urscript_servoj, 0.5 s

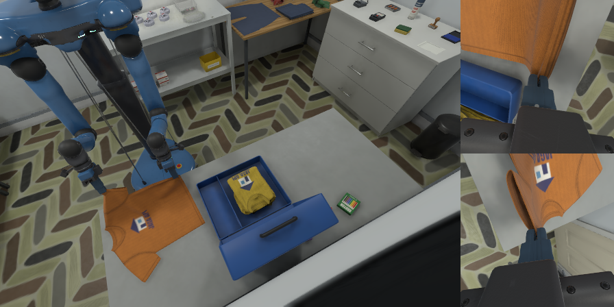R joints -16 17 114 -4 -104 -83, 572 -89 991, 46 6 -89, 88 12 46, 2. L joints -1 12 107 -3 -101 -82, 556 222 902, 30 4 -95, -94 -13 -30, 2. Torso joints 676. Base. Camera 1134 407 1823, -55 11 -83, 30 95 -8
servoj([-0.2807, 0.3030, 1.9978, -0.0671, -1.8224, -1.4567]) # right
rq_move(249) # right
servoj([-0.0088, 0.2144, 1.8610, -0.0462, -1.7709, -1.4397]) # left
rq_move(250) # left
set_torso([0.676])
set_base([0.000, 0.000, 0.0000])

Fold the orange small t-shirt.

servoj([-0.2805, 0.2937, 1.9938, -0.0670, -1.8078, -1.4560]) # right
rq_move(255) # right
servoj([-0.0095, 0.2081, 1.8544, -0.0463, -1.7568, -1.4384]) # left
rq_move(255) # left
set_torso([0.706])
set_base([0.000, 0.000, -0.0002])
